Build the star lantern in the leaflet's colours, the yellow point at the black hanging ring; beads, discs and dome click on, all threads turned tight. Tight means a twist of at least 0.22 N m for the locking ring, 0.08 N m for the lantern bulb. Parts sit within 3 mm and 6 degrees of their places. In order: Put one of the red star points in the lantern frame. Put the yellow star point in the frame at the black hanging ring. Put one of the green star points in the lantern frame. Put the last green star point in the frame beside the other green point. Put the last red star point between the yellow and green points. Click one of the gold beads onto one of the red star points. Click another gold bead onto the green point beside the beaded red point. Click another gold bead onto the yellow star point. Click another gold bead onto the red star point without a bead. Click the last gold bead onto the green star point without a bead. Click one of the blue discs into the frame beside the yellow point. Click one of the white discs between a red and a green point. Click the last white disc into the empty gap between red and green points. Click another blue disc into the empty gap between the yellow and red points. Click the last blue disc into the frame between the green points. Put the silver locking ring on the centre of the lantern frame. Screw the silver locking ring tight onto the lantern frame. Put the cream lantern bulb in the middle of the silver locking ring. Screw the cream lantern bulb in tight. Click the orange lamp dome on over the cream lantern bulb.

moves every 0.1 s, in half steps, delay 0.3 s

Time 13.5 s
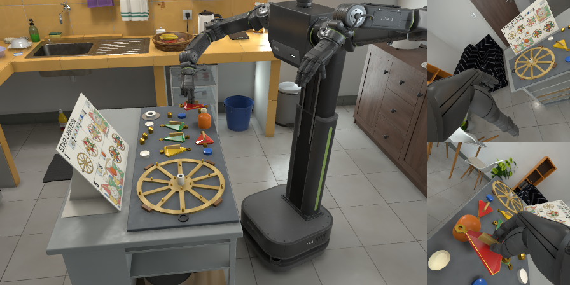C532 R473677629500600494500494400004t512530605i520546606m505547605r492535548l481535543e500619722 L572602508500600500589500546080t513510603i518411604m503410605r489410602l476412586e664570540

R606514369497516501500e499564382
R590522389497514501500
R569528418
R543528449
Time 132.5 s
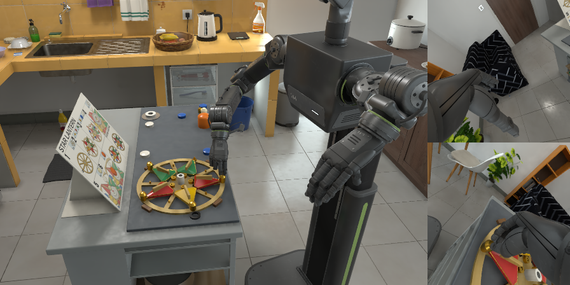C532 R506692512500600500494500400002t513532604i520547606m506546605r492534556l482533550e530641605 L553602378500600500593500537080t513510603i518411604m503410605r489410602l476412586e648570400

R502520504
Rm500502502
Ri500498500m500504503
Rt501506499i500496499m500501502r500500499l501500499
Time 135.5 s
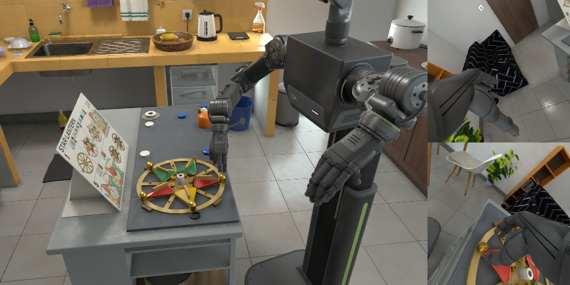C532 R506685513500600500493500400039t512513604i520565605m505564605r492534555l482533550e531641606 L553602378500600500593500537080t513510603i518411604m503410605r489410602l476412586e648570400

hold
hold
hold
hold
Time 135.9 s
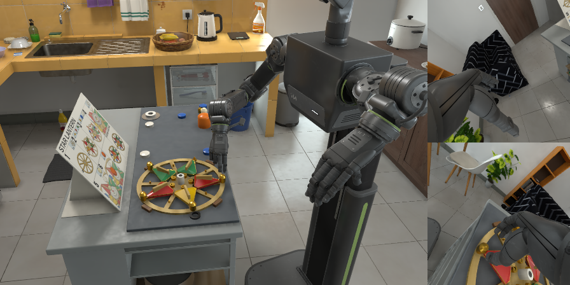C532 R506685513500600500493500400039t512513604i520565605m505564605r492534555l482533550e539649601 L553602378500600500593500537080t513510603i518411604m503410605r489410602l476412586e648570400

R500494519500506500500
R496488538500514500500e521480530
R490480573500526500500e538458559
R484476604500538500500e555434580
R480476635500550500500e574412595
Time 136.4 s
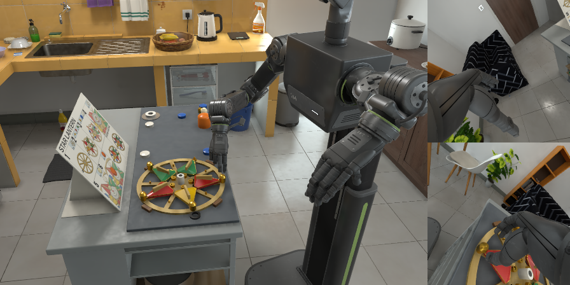C532 R506685513500600500493500400039t512513604i520565605m505564605r492534555l482533550e540650601 L553602378500600500593500537080t513510603i518411604m503410605r489410602l476412586e648570400

R477478655500558500500e597406588
R474482665502562501500e618416571
R473486671502564501500e632436544
R473492674502564501500e634458519
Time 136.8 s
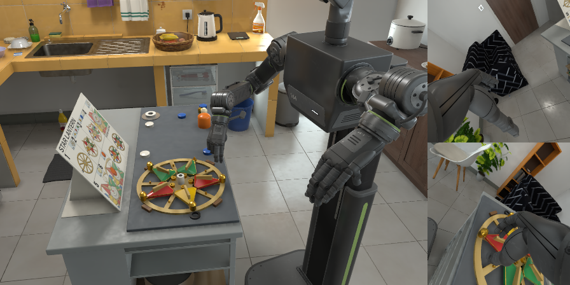C532 R504682526500600500476500403039t512513604i520565605m505564605r492534555l482533550e548642611 L553602378500600500593500537080t513510603i518411604m503410605r489410602l476412586e648570400

R471494678503566499500e632492489
R473498679504566501500e623526459
R473500679504568501500e602538450
R476502678503568499500e578532455
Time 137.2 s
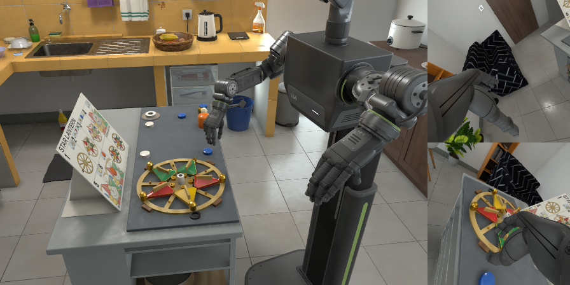C532 R500679551500600498446499416039t512513604i520565605m505564605r492534555l482533550e566631620 L553602378500600500593500537080t513510603i518411604m503410605r489410602l476412586e648570400

R476504678503568499500e549534458
R474506677501566498500e528538461
R472508676502566501500
R472510676500566500500
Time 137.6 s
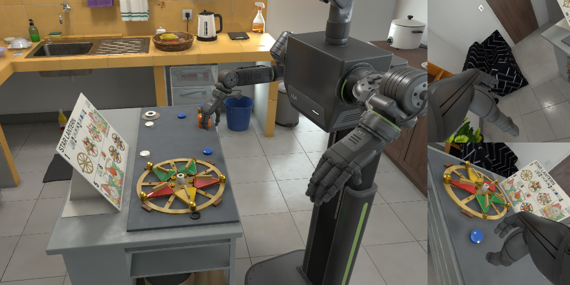C532 R495679578500600499420499440039t512513604i520565605m505564605r492534555l482533550e583634615 L554602378500600500593500537080t513510603i518411604m503410605r489410602l476412586e648570400

R473512674502568501500
R473516674501568498500
R473518674503568499500
R473522674503566499500
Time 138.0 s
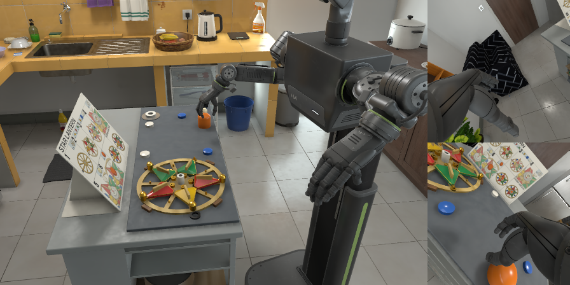C532 R491680605500600499404499470039t512513604i520565605m505564605r492534555l482533550e586639610 L554602378500600500593500537080t513510603i518411604m503410605r489410602l476412586e648570400

R473528671503566499500
R475536661502562501500
R478544642502556501500
R485550603502540501500
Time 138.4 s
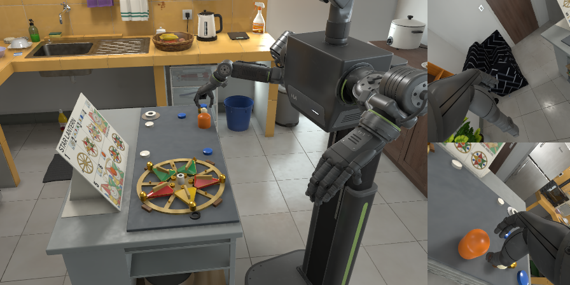C532 R486682631500600499400500505039t512513604i520565605m505564605r492534555l482533550e580640611 L554602378500600500593500537080t513510603i518411604m503410605r489410602l476412586e648570400

R490552563503526499500
R496540531
hold
R499510504
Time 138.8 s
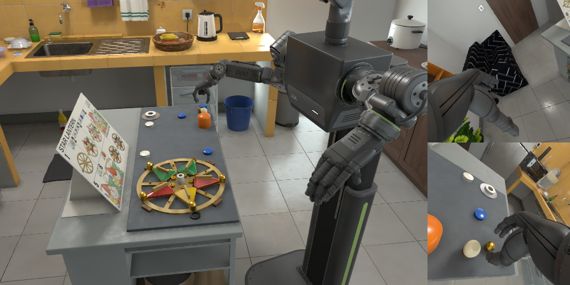C532 R483688654499600499406500534039t512513604i520565605m505564605r492534555l482533550e570641613 L553602378500600500593500537080t513510603i518411604m503410605r489410602l476412586e648570400

R500504500
hold
hold
hold
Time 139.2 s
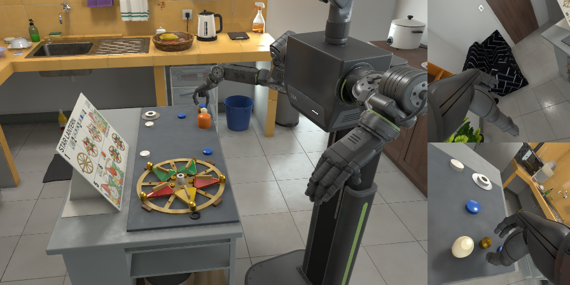C532 R482693658500600500408500540039t512513604i520565605m505564605r492534555l482533550e567642612 L553602378500600500593500537080t513510603i518411604m503410605r489410602l476412586e648570400

hold
R499500497
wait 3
R493498496
R488496492
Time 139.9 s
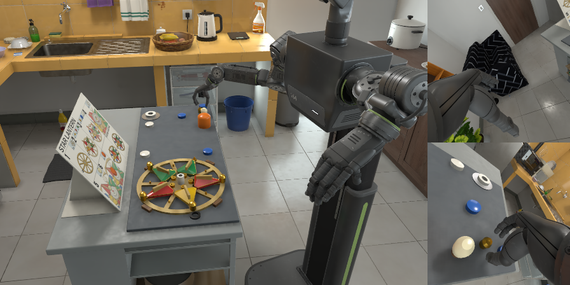C532 R482693658500600500408500540039t512513604i520565605m505564605r492534555l482533550e567642612 L553602378500600500593500537080t513510603i518411604m503410605r489410602l476412586e648570400

hold
hold
hold
hold
hold
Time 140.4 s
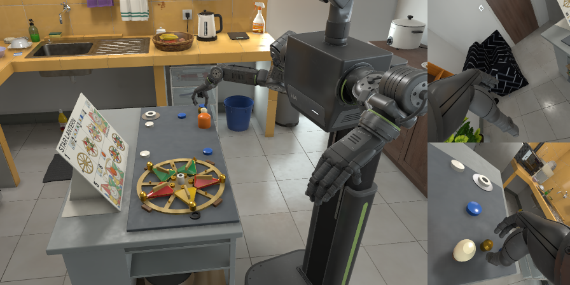C532 R481693657500600500408500540039t512513604i520565605m505564605r492534555l482533550e566643612 L553602378500600500593500537080t513510603i518411604m503410605r489410602l476412586e648570400

R500516500t500505500i500495500m500496500
R500532500
R500546500t500505500i500494500m500496500
R500548500t500504500i500494500m500496500
R500534500t500504500i500494500m500496500
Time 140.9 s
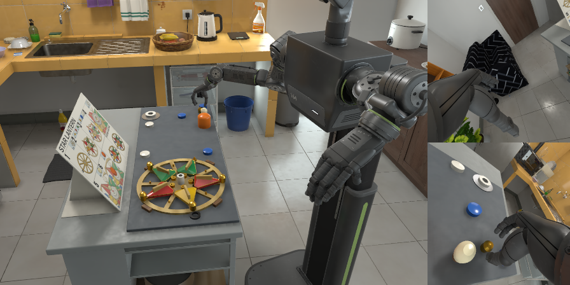C532 R480693657500600500408500540037t512514604i520564605m505564605r492534555l482533550e566643612 L553602378500600500593500537080t513510603i518411604m503410605r489410602l476412586e648570400

Rt500504500i500494500m500496500
Rt500504500i500494500m500496500
Rt500504500i500494500m500496500
Rt500504500i500498500m500496500
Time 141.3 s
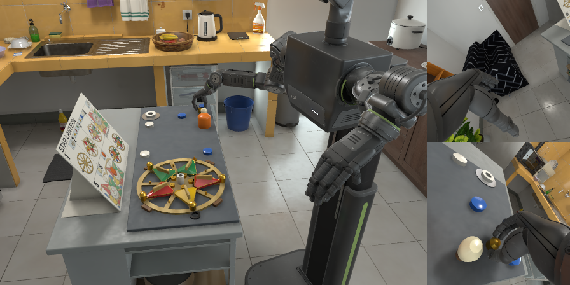C532 R480700657500600500408500540025t513520604i520556606m505558605r492534555l482533550e564644611 L553602378500600500593500537080t513510603i518411604m503410605r489410602l476412586e648570400

R500500500t500499500m500495500
Rt501506498i499495498m500498499
Rt502515496i498490497m500495498r500500498l500500498
Rt502519494i498490497m500495497l501500498
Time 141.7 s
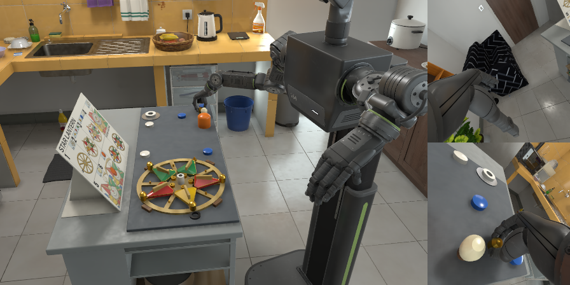C532 R480701657500600500408500540018t512522605i521551606m505554605r492534555l482533550e564645611 L553602378500600500593500537080t513510603i518411604m503410605r489410602l476412586e648570400

Rm500494497r500500497
Ri498490497m500493497l501500498
Rt502517495i498489496m500492497r500500498
Rr500500498l500500498
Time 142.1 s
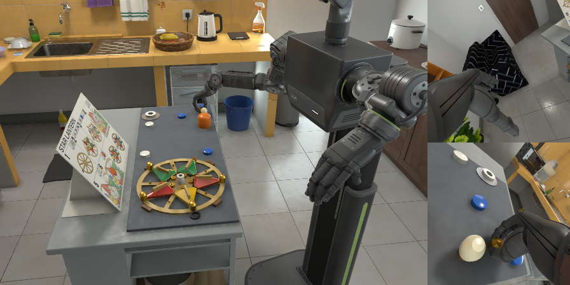C532 R480701657500600500408500540016t513524604i520550606m505553605r492534554l482533549e564645611 L553602378500600500593500537080t513510603i518411604m503410605r489410602l476412586e648570400

Rt502518495r500500498l500500498
R500496500t502519494r500500498
R500480500i498489496r500500498l500500498
R501460498t502520493m500491496r500500498
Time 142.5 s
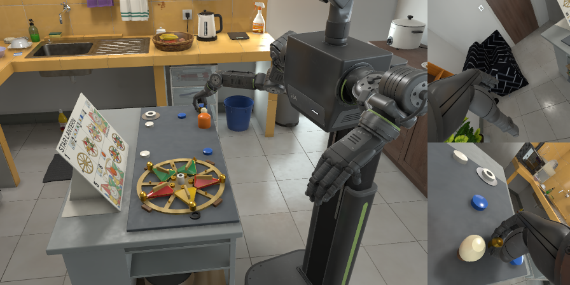C532 R480701657500600500408500540015t513524604i520550606m505553605r492533552l483533547e564645611 L553602378500600500593500537080t513510603i518411604m503410605r489410602l476412586e648570400

R501428488500498500500r500501498l500501498
R503404471500496500500t502521493m499491496
R500404428500488500500t503522492i497488495m499490495
R501420383500480500500t503523491m499489495r499501499l500501499
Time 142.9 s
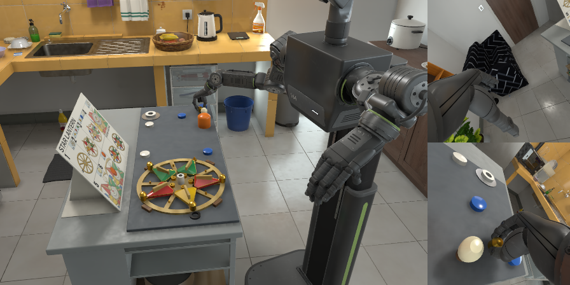C532 R480699657500600500408500540015t512524604i521550606m505553605r492533549l482533544e565644611 L553602378500600500593500537080t513510603i518411604m503410605r489410602l476412586e648570400

R501444347500472500500
R500462330498468499500
R498476321498466499500
R498486319497466501500
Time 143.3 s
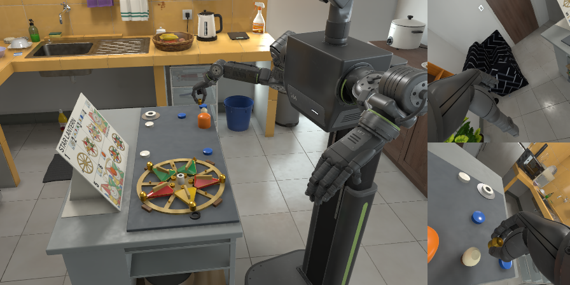C532 R480685649500600501406499535014t512524604i521549605m505553605r492534548l482534543e570642612 L553602378500600500593500537080t513510603i518411604m503410605r489410602l476412586e648570400

R499492317497466501500r500501500
R499496317497466501500
R499500317497466498500
R499504317497466498500
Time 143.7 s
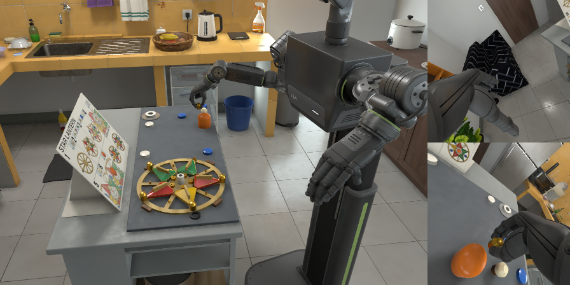C532 R480680623500600501402499519014t512525604i521549605m505553605r491535547l482535543e576645609 L553602378500600500593500537080t513510603i518411604m503410605r489410602l476412586e648570400

R499508317497466498500
R499514317497466501500
R498520319497466501500
R498528321497466501500
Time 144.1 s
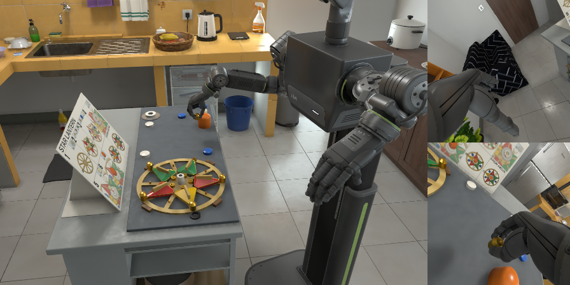C532 R479680595500600501400500502014t512525604i521549605m505553605r491536547l482535543e575648605 L553602378500600500593500537080t513510603i518411604m503410605r489410602l476412586e648570400

R498538333497468501500
R499548353497472501500
R501554393497480501500
R501556433
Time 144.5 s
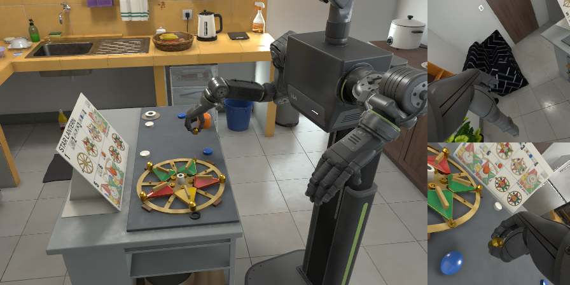C532 R479683568500600501401500485014t512525604i521549605m505553605r491536547l482535543e569654600 L553602378500600500593500537080t513510603i518411604m503410605r489410602l476412586e648570400

R502542468
R502526487500496500500
hold
hold
